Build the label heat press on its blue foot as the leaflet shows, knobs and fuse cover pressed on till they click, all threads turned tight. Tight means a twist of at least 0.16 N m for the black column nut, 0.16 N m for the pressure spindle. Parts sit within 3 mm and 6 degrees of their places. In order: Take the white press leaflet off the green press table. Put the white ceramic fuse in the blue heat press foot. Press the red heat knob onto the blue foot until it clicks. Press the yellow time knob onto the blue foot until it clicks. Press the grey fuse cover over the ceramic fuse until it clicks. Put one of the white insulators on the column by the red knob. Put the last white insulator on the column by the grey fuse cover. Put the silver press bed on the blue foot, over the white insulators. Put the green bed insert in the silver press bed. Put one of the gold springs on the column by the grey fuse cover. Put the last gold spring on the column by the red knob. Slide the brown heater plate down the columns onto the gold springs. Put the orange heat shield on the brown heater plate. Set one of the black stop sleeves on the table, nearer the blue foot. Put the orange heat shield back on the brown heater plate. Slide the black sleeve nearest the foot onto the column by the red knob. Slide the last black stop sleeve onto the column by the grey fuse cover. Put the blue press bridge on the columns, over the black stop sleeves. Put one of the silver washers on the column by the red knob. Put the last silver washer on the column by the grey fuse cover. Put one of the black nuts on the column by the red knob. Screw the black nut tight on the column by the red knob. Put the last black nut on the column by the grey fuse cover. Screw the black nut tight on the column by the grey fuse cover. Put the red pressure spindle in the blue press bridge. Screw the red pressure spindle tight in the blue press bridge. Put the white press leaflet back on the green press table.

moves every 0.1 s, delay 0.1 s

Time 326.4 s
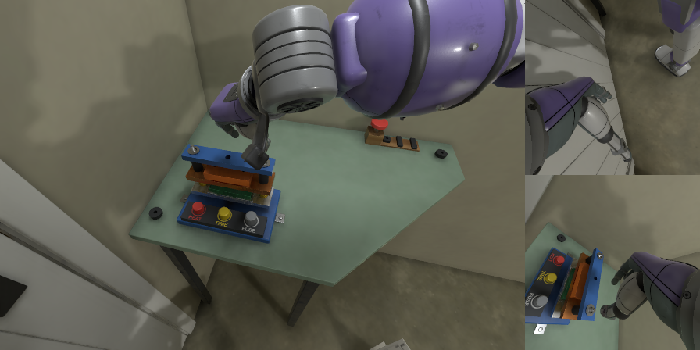C550 R494572329521592533417499556029t515516624i515578625m507543574r490540566e579524305 L425728183496577436523438425096t515512623i521394624m504394625r487393622e442603188 E488550

hold
hold
hold
Rt500499500i500501500m500500501
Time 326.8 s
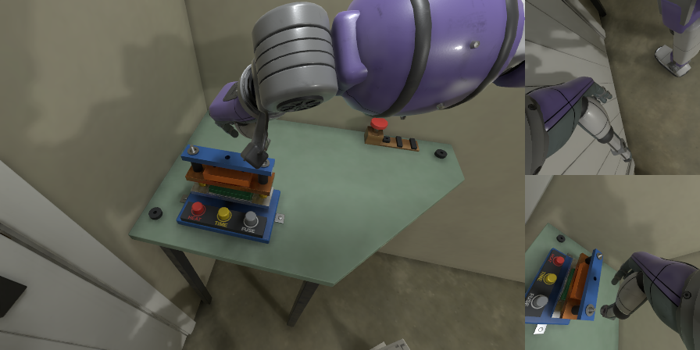C550 R494572328521592533417499556029t515516624i515578625m507543574r490540566e579524305 L425727183496576436523438425096t515512623i521394624m504394625r487393622e441602187 E488550

Rt500493501i502508502m499501512
Rt500483501i504515502m498514535
Rt500476499i505522499m499544547
Rt500479498i506519498m501558537
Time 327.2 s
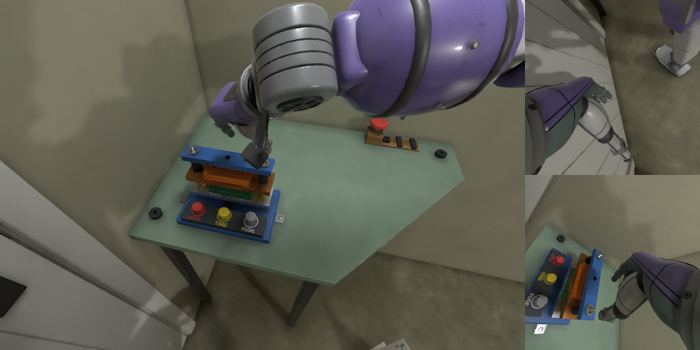C550 R494572328521592533417499556050t515505625i518590627m505549600r490540566e579524305 L425727183496576436523438425096t515512623i521394624m504394625r487393622e441602187 E488550

Ri505513498m502546516
Rm501525502
Rm500509499
hold
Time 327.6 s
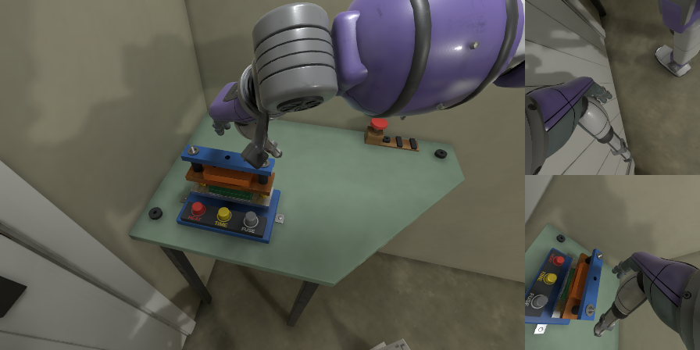C550 R494572328521592533417499556096t515488623i523605625m506604626r490540566e579524305 L425727183496576436523438425096t515512623i521394624m504394625r487393622e441602187 E488550

R495496501499503501500t500509501i500494500m500495499
R487488501496509503500t500515502i500489501m500488500
R474484500493513505500t500515501i500488500m500488500
R463487498493514506500t500512500i500488500m500488500
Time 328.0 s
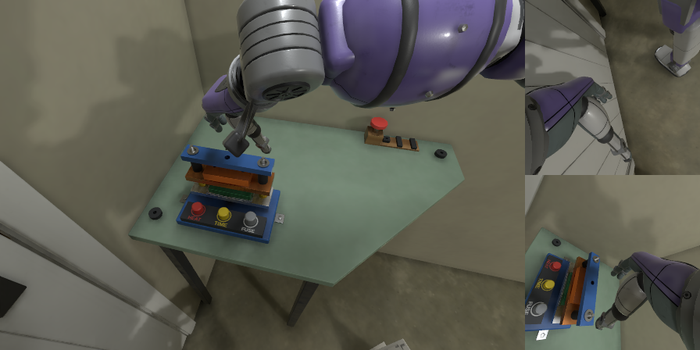C550 R488568329521594526424499565079t515501625i523594626m506596625r490540566e572522307 L425727183496576436523438425096t515512623i521394624m504394625r487393622e441602187 E488550

R454494497493514506500t500510500i500489500m500488500e450494511
R451502497494514506500t500511500i500488500m500488500
R452511498495513506500t500505500i500495500m500489500
R454520498495512507500t500503500i500495500m500495500
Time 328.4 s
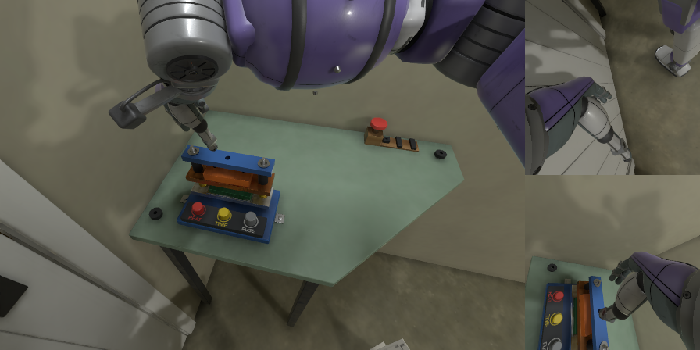C550 R471568327517598514437500578055t515513625i523581625m506583625r490540566e556521311 L425728183496576436523438425096t515512623i521394624m504394625r487393622e441603188 E488550

R459528498496510506500t500502500m500496500
R464534498497509506500t500498500i501500500m500499500
R468541498498509506500t500503500i500498500m500497500r500500499e468524496
R474544499498508505500t500502500i500499500m500499500r500499500e474525495
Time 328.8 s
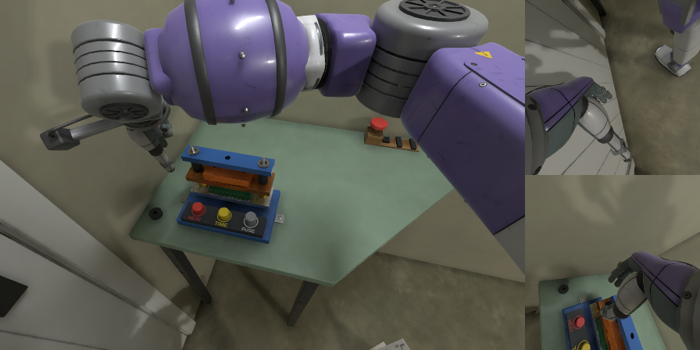C550 R453581326510599505450500586050t515513625i524579625m506578625r490541566e538530311 L425728183496576436523438425096t515512623i521394624m504394625r487393622e441603188 E488550

R478547499498507505500t500503500i500498500m500498500e479528494
R483549499499507504500m500501500r500500501
R487549499499506504500
R491545500499505504500
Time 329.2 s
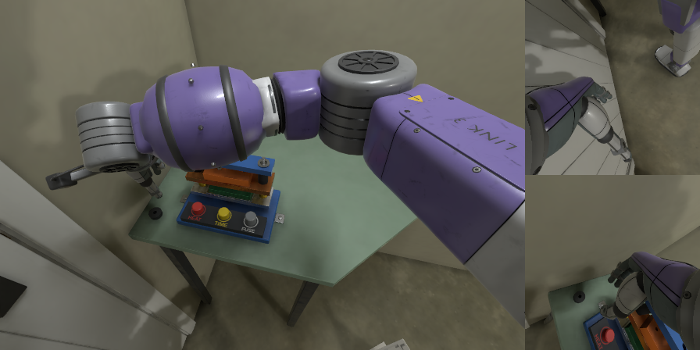C550 R443603325504600501460500592046t515516625i524577626m506577625r490540566e527544307 L425727183496576436523438425096t515512623i521394624m504394625r487393622e441602187 E488550

R494538500499504503500
R496533500500503502500e495517494
R498522500500502502500
R500509500
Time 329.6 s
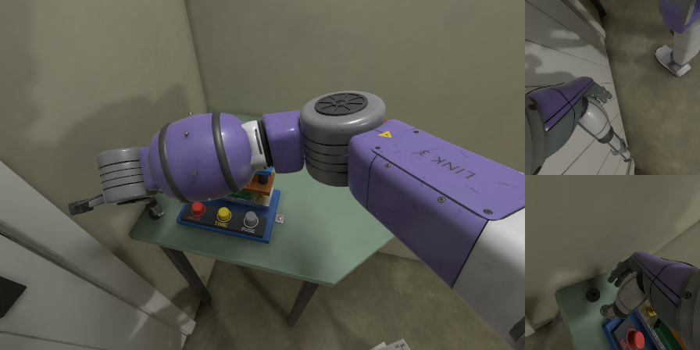C550 R441615325501600500465500594046t515516625i524577626m506578625r490540566e524551305 L425727182496576436523438425096t515512623i521394624m504394625r487393622e441602186 E488550

hold
hold
R491505497e492508494
R483510494e485516488
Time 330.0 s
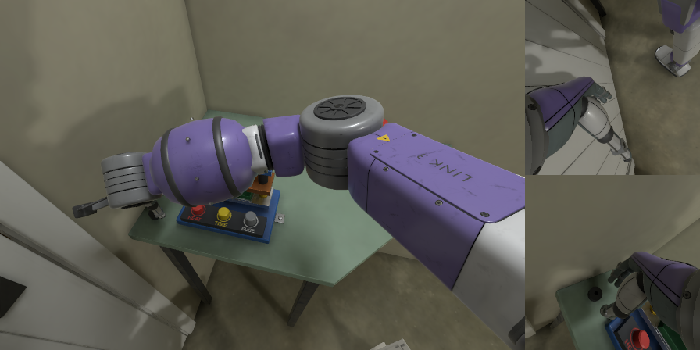C550 R441617325500600500465500594046t515516625i524577626m506578625r490540566e524552305 L425727182496576436523438425096t515512623i521394624m504394625r487393622e441602186 E488550

R486513494e488518488
R495512498e496515493
R500512500e500513495
R501511500e501511495
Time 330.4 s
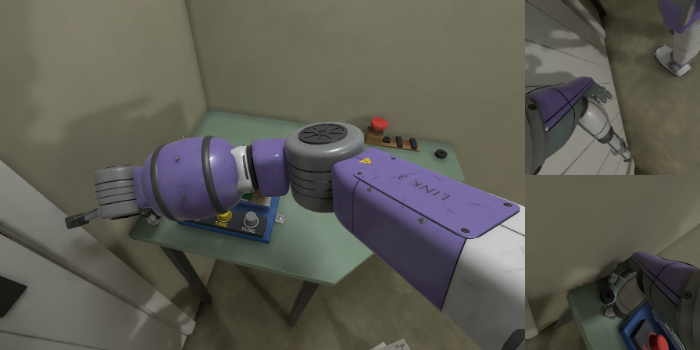C550 R437622323500600500465500594046t515516625i524577626m506578625r490540566e520559300 L425727183496576436523438425096t515512623i521394624m504394625r487393622e441602187 E488550

Re501507497
R500502500
R500501500
hold
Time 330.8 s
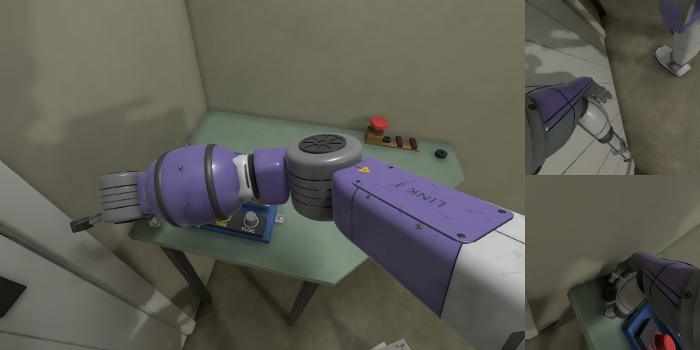C550 R437624323500600500465500594046t515516625i524577626m506578625r490540566e520562299 L425727183496576436523438425096t515512623i521394624m504394625r487393622e441602186 E488550

Rt500503500i500497500m500497500
Rt500509500i500491500m500491500
Rt500512500i500488500m500488500
Rt500509498i499496499m500496499r500500499
Rt502522494i499490497m500490496r500500497
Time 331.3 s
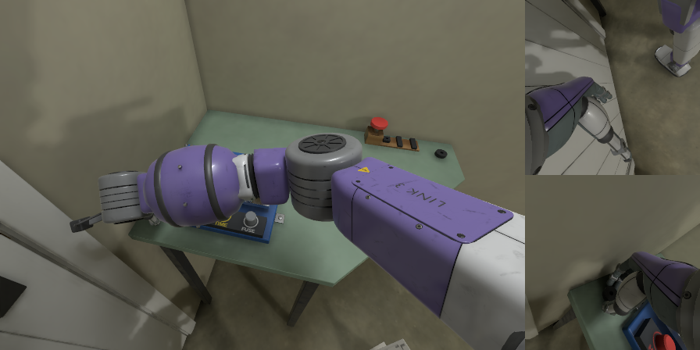C550 R437624323500600500465500594026t515526625i524567625m506568625r490540566e520562299 L425727182496576436523438425096t515512623i521394624m504394625r487393622e441602186 E488550

Rt503532488i498484495m500485494
Rt503531488i498481495m499484494r500500497
Rt503527489i498483495m499487495r500500497
Rt503520493i498488496m500491497
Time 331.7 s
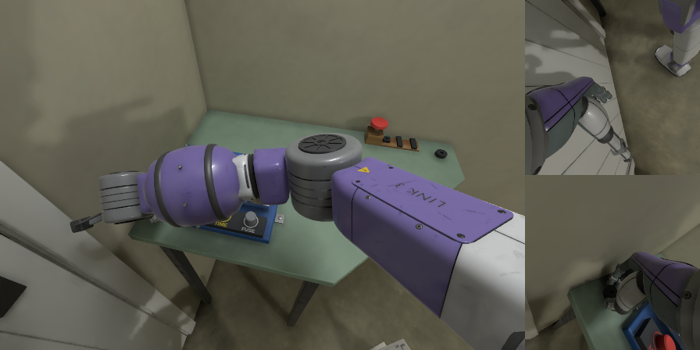C550 R437624323500600500465500594020t514530624i524566625m506565624r490540563e520562299 L425727183496576436523438425096t515512623i521394624m504394625r487393622e441602186 E488550

Rt503517494i498490497m501493498r500500497
Rt503514496i499492498m500495499
R500499500t502511497i499493498m500496499r500501497
R501492499500498500500t502509498i499494499m500497499r500501497e504501501
